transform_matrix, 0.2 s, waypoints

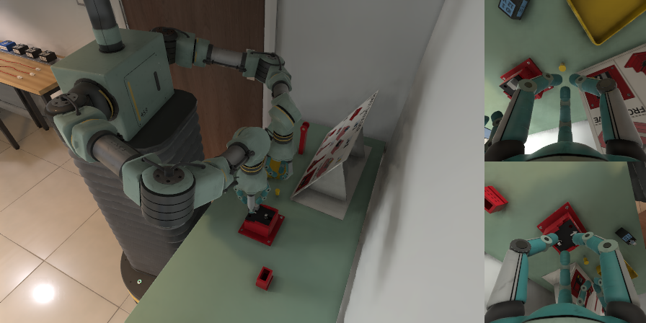R 456 -101 132, 0 0 -100, -27 96 0, 28, tips 0 -22 147, 19 11 147, -19 11 146. L 500 63 113, -1 -2 -100, 14 99 -3, 14, tips 0 16 146, 12 -7 145, -13 -7 146. Base. Camera 639 -656 860, -26 68 -69, 94 33 -3
right matrix: -0.961 -0.275 0.002 0.456 -0.275 0.961 -0.002 -0.101 -0.002 -0.002 -1.000 0.132; gripper: 0.028; thumb: 0.000 -0.022 0.147; index: 0.019 0.011 0.147; middle: -0.019 0.011 0.146
left matrix: -0.991 0.136 -0.007 0.500 0.137 0.990 -0.025 0.063 0.004 -0.025 -1.000 0.113; gripper: 0.014; thumb: 0.000 0.016 0.146; index: 0.012 -0.007 0.145; middle: -0.013 -0.007 0.146
base: 0.000 0.000 0.000

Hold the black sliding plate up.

right matrix: -0.934 -0.358 0.001 0.447 -0.358 0.934 -0.001 -0.062 -0.001 -0.002 -1.000 0.118; index: 0.019 0.011 0.146; middle: -0.019 0.011 0.147
left matrix: -0.991 0.136 -0.009 0.496 0.136 0.991 -0.007 0.101 0.008 -0.008 -1.000 0.163; gripper: 0.016; thumb: 0.000 0.017 0.147; index: 0.014 -0.008 0.146; middle: -0.015 -0.008 0.147
